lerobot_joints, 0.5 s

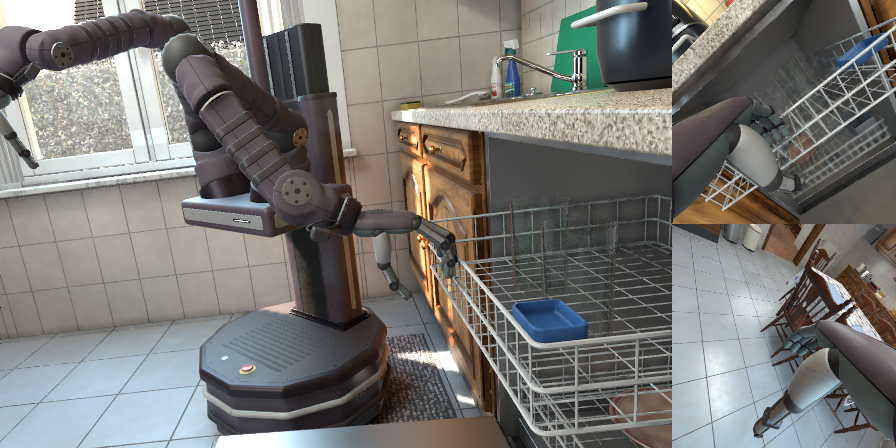R joints -66 53 -51 77 4 40 28, 675 57 909, 0 0 -100, 100 0 0, 114, tips 15 -24 137, 21 109 141, 4 109 141, -13 110 136, -28 111 118. L joints 2 55 -65 116 -67 30 153, 255 725 657, -27 32 -91, 58 -69 -42, 60, tips 15 -5 140, 21 -79 141, 4 -79 141, -12 -80 136, -27 -83 121. Torso joints 330. Camera 848 1154 937, -67 -70 -23, -70 71 -12
{"right_j1.pos": -66.1, "right_j2.pos": 52.6, "right_j3.pos": -51.1, "right_j4.pos": 77.0, "right_j5.pos": 3.8, "right_j6.pos": 40.3, "right_j7.pos": 28.0, "right_grip.pos": 100, "right_thumb_x.pos": 15.1, "right_thumb_y.pos": -24.4, "right_thumb_z.pos": 137.4, "right_index_x.pos": 21.1, "right_index_y.pos": 109.2, "right_index_z.pos": 140.6, "right_middle_x.pos": 3.9, "right_middle_y.pos": 109.5, "right_middle_z.pos": 140.5, "right_ring_x.pos": -12.6, "right_ring_y.pos": 110.0, "right_ring_z.pos": 135.9, "right_little_x.pos": -28.1, "right_little_y.pos": 111.1, "right_little_z.pos": 118.2, "left_j1.pos": 2.4, "left_j2.pos": 55.1, "left_j3.pos": -64.8, "left_j4.pos": 115.8, "left_j5.pos": -66.6, "left_j6.pos": 30.5, "left_j7.pos": 153.1, "left_grip.pos": 52, "left_thumb_x.pos": 15.0, "left_thumb_y.pos": -4.6, "left_thumb_z.pos": 139.9, "left_index_x.pos": 20.9, "left_index_y.pos": -79.0, "left_index_z.pos": 140.5, "left_middle_x.pos": 3.7, "left_middle_y.pos": -79.2, "left_middle_z.pos": 140.5, "left_ring_x.pos": -12.4, "left_ring_y.pos": -79.8, "left_ring_z.pos": 135.9, "left_little_x.pos": -27.3, "left_little_y.pos": -82.7, "left_little_z.pos": 120.6, "t1.pos": 329.6}

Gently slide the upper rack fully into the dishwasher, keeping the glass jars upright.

{"right_j1.pos": -66.1, "right_j2.pos": 52.6, "right_j3.pos": -51.1, "right_j4.pos": 77.0, "right_j5.pos": 3.8, "right_j6.pos": 40.3, "right_j7.pos": 28.0, "right_grip.pos": 100, "right_thumb_x.pos": 15.1, "right_thumb_y.pos": -24.4, "right_thumb_z.pos": 137.4, "right_index_x.pos": 21.1, "right_index_y.pos": 109.2, "right_index_z.pos": 140.6, "right_middle_x.pos": 3.9, "right_middle_y.pos": 109.5, "right_middle_z.pos": 140.5, "right_ring_x.pos": -12.6, "right_ring_y.pos": 110.0, "right_ring_z.pos": 135.9, "right_little_x.pos": -28.1, "right_little_y.pos": 111.1, "right_little_z.pos": 118.2, "left_j1.pos": 13.4, "left_j2.pos": 58.6, "left_j3.pos": -71.9, "left_j4.pos": 111.5, "left_j5.pos": -75.5, "left_j6.pos": 17.4, "left_j7.pos": 156.8, "left_grip.pos": 58, "left_thumb_x.pos": 15.2, "left_thumb_y.pos": -4.7, "left_thumb_z.pos": 139.9, "left_index_x.pos": 20.9, "left_index_y.pos": -79.1, "left_index_z.pos": 140.6, "left_middle_x.pos": 4.5, "left_middle_y.pos": -93.1, "left_middle_z.pos": 141.5, "left_ring_x.pos": -12.5, "left_ring_y.pos": -80.0, "left_ring_z.pos": 135.9, "left_little_x.pos": -27.2, "left_little_y.pos": -82.4, "left_little_z.pos": 120.5, "t1.pos": 329.3}
